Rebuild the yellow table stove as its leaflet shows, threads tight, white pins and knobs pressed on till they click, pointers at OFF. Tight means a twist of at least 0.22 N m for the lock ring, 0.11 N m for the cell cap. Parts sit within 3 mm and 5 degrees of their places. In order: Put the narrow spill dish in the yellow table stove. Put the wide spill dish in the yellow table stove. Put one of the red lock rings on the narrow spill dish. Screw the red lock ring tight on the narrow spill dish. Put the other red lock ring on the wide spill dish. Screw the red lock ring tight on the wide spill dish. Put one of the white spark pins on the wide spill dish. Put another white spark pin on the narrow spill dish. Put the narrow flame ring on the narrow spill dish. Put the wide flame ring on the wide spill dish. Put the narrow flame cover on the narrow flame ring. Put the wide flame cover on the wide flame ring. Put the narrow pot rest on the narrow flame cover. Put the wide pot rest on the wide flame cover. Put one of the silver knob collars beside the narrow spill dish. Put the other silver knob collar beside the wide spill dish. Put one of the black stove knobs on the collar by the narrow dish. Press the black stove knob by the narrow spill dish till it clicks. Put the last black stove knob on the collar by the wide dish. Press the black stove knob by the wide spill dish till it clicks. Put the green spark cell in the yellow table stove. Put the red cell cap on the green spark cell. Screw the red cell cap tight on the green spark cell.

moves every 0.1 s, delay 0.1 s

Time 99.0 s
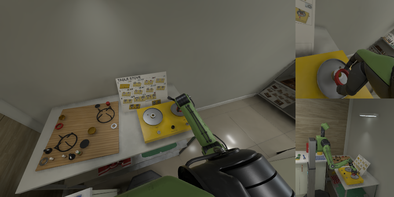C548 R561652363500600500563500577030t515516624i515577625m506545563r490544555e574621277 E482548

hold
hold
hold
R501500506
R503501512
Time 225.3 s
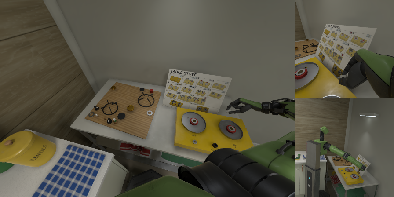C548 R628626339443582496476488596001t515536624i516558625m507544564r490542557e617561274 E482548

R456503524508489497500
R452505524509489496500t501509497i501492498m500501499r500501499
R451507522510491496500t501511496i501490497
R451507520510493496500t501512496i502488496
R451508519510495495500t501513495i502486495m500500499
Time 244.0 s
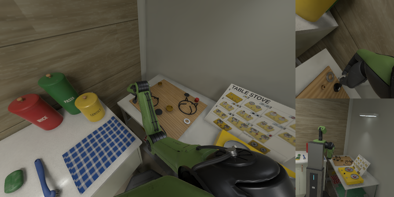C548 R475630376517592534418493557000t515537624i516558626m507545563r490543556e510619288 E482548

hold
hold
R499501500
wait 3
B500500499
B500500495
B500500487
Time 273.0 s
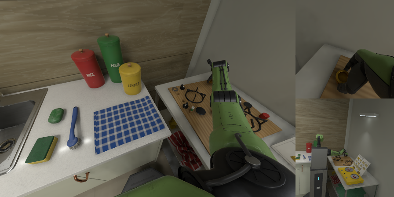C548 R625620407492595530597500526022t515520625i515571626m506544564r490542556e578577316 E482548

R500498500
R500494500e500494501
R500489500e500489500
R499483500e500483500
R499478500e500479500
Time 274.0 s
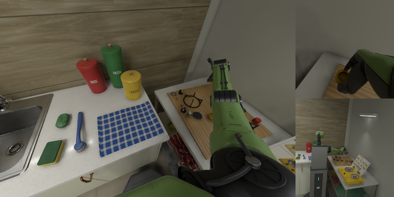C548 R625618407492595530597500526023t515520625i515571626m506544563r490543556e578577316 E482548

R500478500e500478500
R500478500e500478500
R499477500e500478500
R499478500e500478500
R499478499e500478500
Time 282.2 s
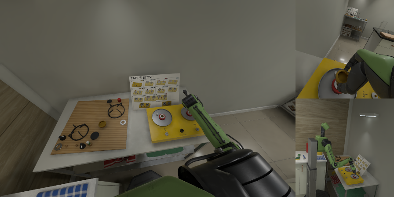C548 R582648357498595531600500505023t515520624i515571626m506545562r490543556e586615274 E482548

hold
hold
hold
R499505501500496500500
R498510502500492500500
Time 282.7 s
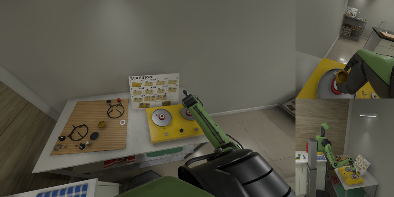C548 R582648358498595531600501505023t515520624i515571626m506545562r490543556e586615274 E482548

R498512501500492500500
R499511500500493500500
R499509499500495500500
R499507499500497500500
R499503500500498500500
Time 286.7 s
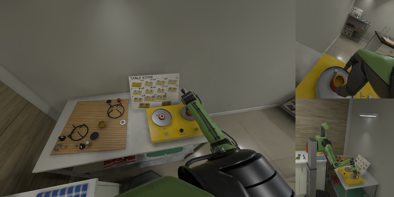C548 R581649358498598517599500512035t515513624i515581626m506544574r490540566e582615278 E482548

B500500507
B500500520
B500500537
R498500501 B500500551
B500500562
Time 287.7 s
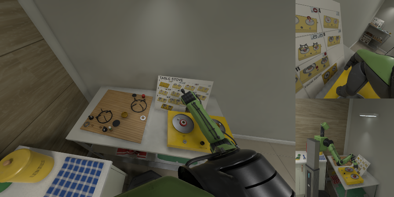C548 R581649358497598517599500512034t515513624i515581626m506543574r490540566e582615278 E482548

B500500560
B500500549
R501500499 B500500536
B500500521
hold
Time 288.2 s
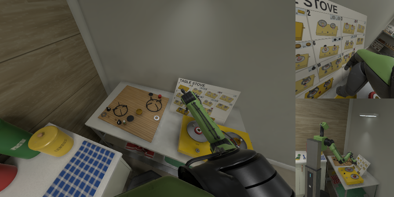C548 R581649358498598517599500512034t515513624i515581626m506543574r490540566e583615277 E482548

R501500499
hold
R500500500
hold
hold
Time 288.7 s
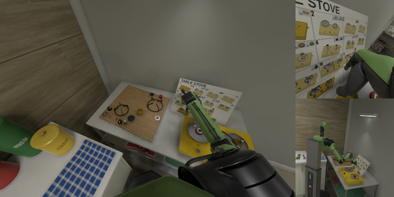C548 R581649358498598517599500512034t515513624i515581626m506543574r490540566e582615278 E482548

hold
R492500501500492500500t500496500i500503500
R484500502499485500500t500493500i500507500
R478500502499481500500
R477500503499480499500
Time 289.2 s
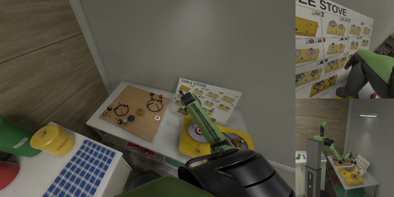C548 R577649359496599516597500525041t515508624i515586626m506543574r490540566e582616277 E482548

R476500503498480499500
R475500504498481499500
R473500504499481500500
R472500504499481499500
R471500503499480499500
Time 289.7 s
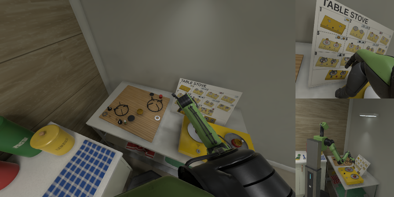C548 R564649360492599511582500557044t515506624i515588626m506543574r490540566e579619274 E482548

R470500504499480499500
R469500504499481499500
R468500505499481499500
R467500504499481499500
R465500504499481498500
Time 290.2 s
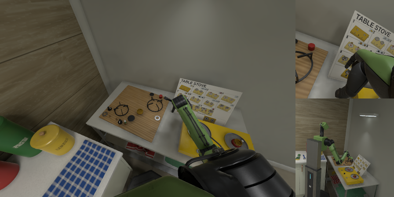C548 R549649362492599506558500582044t515506624i515588626m506543574r490540566e571623274 E482548

R464500504499481498500
R463501504499481498500
R462501505499481498500
R462500505499481498500
R461500504500481498500
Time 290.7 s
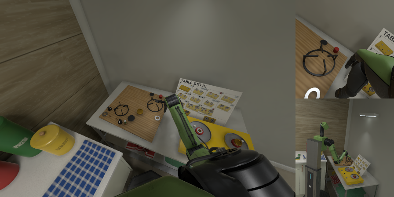C548 R533649364494600502530500595044t515506624i515588626m506543574r490540566e557628276 E482548

R459500504500481498500
R459500504500481498500
R458500504500481498500
R457500504500481498500
R456500504501481498500
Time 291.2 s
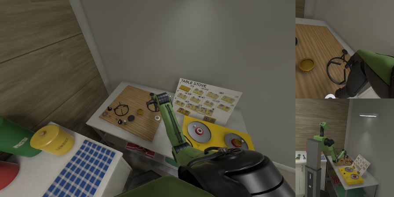C548 R511649366498600500493500600044t515506624i515588626m506543574r490540566e541629278 E482548

R453500505501481498500
R451501505500482499500
R452504505500484500500
R458510504500487500500
R471518502500491500500
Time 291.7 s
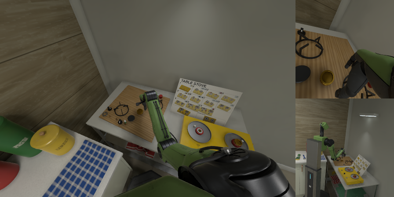C548 R487651369500600500462500592044t515506624i515588626m506543574r490540566e523626282 E482548

R485523500
R495522499
R499517500
R499510500
hold
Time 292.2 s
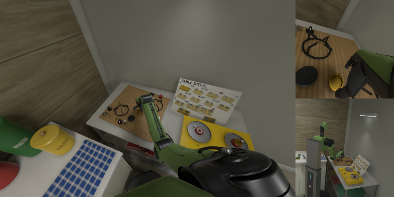C548 R481660369500600500457500590044t515506624i515588626m506543574r490540566e519626282 E482548

hold
hold
R501510500
R501519500
R501523500
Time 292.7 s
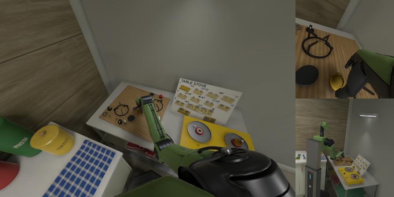C548 R481662369500600500457500590044t515506624i515588626m506543574r490540566e519626281 E482548

R500519500
R500515500
R500511500
R500506500501501501500
hold
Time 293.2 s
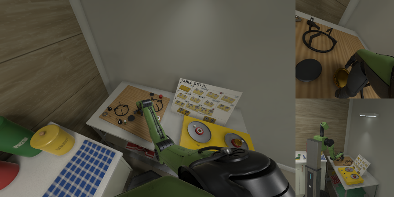C548 R481672369500600500457500590044t515506624i515588626m506543574r490540566e520626280 E482548

R500500500500500500500
hold
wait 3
Rt500506500i500497500
hold
Rt500506500
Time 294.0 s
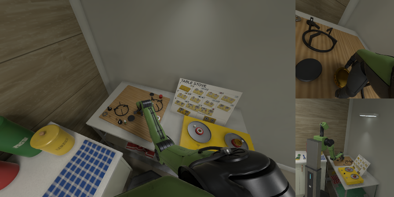C548 R481672369500600500457500591044t515506624i515588626m506543574r490540566e520626280 E482548

Rt500504500i500497500
Rt500503500i500497500
Rt500503500i500497500
Rt500503500i500496500
Rt500499500i500496500
Rt500501500i500499500
Rt501507499i501494499m500500499r500500499
Rt501513499i501489499m500500497r500500497
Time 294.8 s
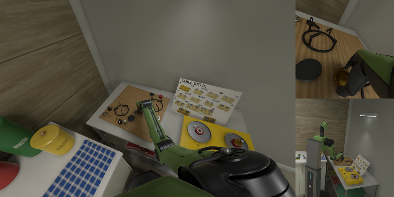C548 R481672369500600500457500591034t514513624i515582626m506543574r490540566e520626280 E482548

Rt501515498i501487498
R500495500t501516498i501485498m500500497r500500497
R500488500m500500497r500500497
R500478500m500500497
R499470500500499500500m500500497r500500497
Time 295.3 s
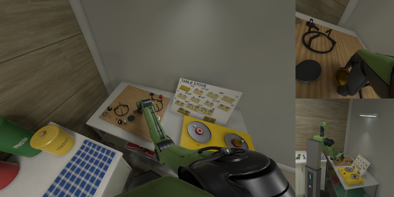C548 R482670369500600500457500591032t515515624i515580625m506543570r490540562e520626280 E482548

R502463499
R506457497500501500500m500500497r500501497
R519460492500505500500
R534470487500509500500
R547484481500514500500m500501498r500501498
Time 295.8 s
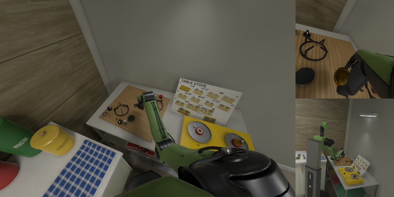C548 R485651368500600501459499591031t515515624i515580625m506543566r490541558e521626281 E482548

R552493480500517500500
R554498479499518500500
R554500480499519500500
R553500481500519500500
R551500481500519499500
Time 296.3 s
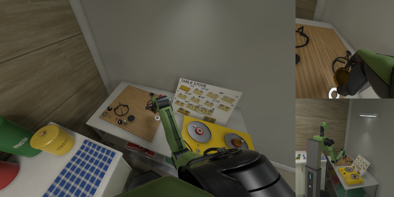C548 R513647357499600501491499600032t515515624i515580625m506544564r490542556e540631273 E482548

R548500482499519500500
R546500483499520500500
R543499484500519500500
R541499485500519499500
R538499485500519499500
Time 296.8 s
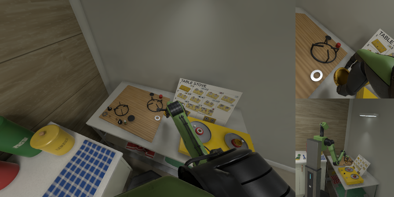C548 R536647348500600501525499597032t515515624i515580625m506544564r490542556e563629265 E482548

R536499486500519500500
R533499487500520500500
R531500489499520500500
R528499490499519500500
R525499490500519499500
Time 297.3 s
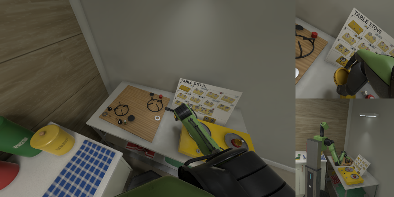C548 R554648342500600501557500583032t515515624i515580625m506544564r490542556e579623262 E482548

R519499492500514500500
R510499496500507499500
hold
hold
R499499501500500500500
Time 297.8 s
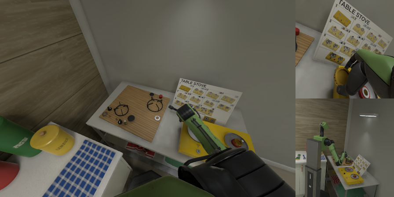C548 R560647339500600501569499572032t515515624i515580625m506544564r490542556e584620262 E482548

B500500495
B500500482
R500499499 B500500463
B500500446
R501500498 B500500438
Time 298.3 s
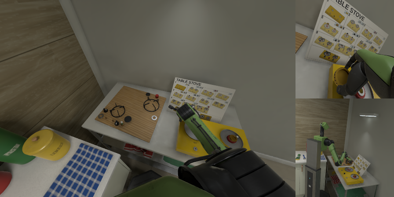C548 R560647339500600500569499572032t515515624i515580625m506544564r490542556e583620263 E482548

R501500499 B500500438
B500500447
B500500462
B500500482
hold
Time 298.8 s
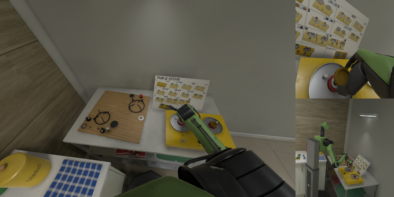C548 R560648339500600501569499572032t515515624i515580625m506544564r490542556e583620262 E482548

R498499501
hold
hold
hold
R498505499500497500500
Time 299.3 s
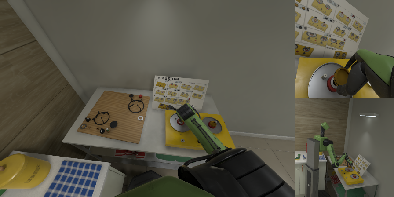C548 R560647339500600501569500572032t515515624i515580625m506544564r490542556e584620262 E482548

R497510499500494500500
R497512498499494500500
R498510499500495500500
R499508500500497500500
R500506500500498500500
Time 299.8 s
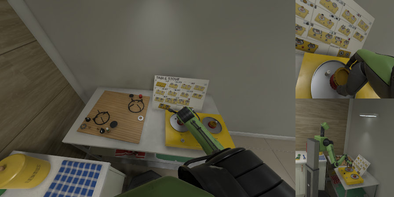C548 R559652339500600500563500578032t515515624i515580625m506544564r490542556e584620259 E482548

hold
R499501500500499500500
hold
hold
R500500499
R500501499
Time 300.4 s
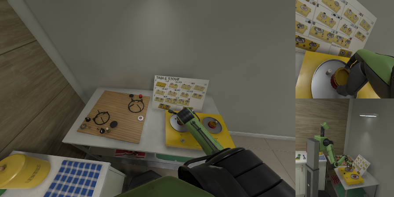C548 R559654339500600500562500579032t515515624i515580625m506544564r490542556e584620258 E482548

R500502499500499500500
R499503500500498500500
R499503500
R500503500500499500500
hold
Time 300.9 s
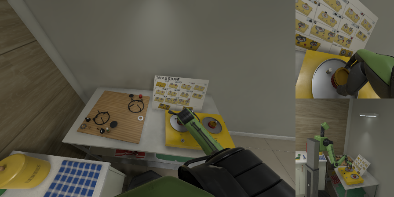C548 R559655339500600500560500580032t515515624i515580625m506544564r490542556e584620257 E482548

hold
hold
R499502500500499500500t500508499i501493499r500501500
R499504500500498500500t500501500i500499500r500500501
Rt500498500i500502500r500499500
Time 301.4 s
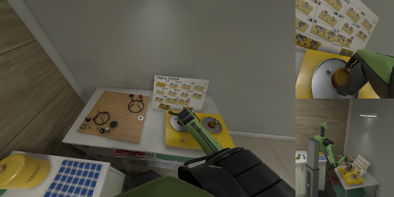C548 R559656339500600500560500580032t515515624i515581625m506544564r490542556e584620257 E482548

Rt500497500i500502500r500499500
Rt500496500i500503500
Rt500493500i500507500m500499503r500500502
R500493500500502500500i500505500m500500506r500499505
R500486500500505500500i500503500m500499507r500499507
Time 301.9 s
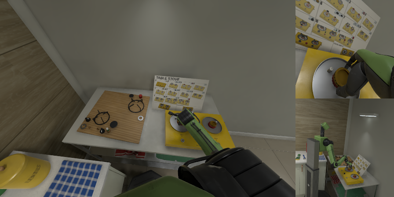C548 R559657339500600500559500581039t514510624i515585625m506544564r490542557e584620256 E482548

R500480500500508500500m500500506
R500478500500509500500i500499500m500500505r500500505
R500485500
R500494500500502500500
hold
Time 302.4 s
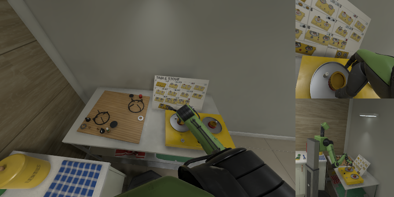C548 R559648339500600500567500574044t515506624i515588625m506544573r490541565e583620261 E482548

hold
Rt500499500i500501500
Rt500495501i500506501
Rt500489500i500512500
Rt500485499i500515499
Rt501487498i501512498
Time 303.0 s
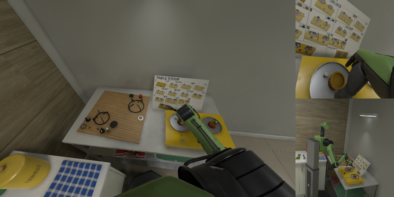C548 R559648339500600500567500574056t515499625i515597626m506544574r490541566e583620261 E482548

hold
Ri500502499
hold
hold
hold
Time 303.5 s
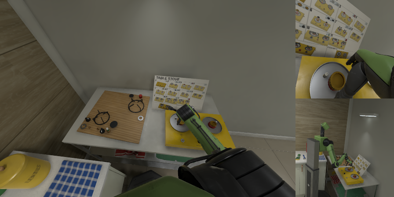C548 R559648339500600500567500574069t515488623i515602625m506544574r490541566e583620261 E482548

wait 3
B500500507
B500500520
B500500536
R498500501 B500500551
B500500563
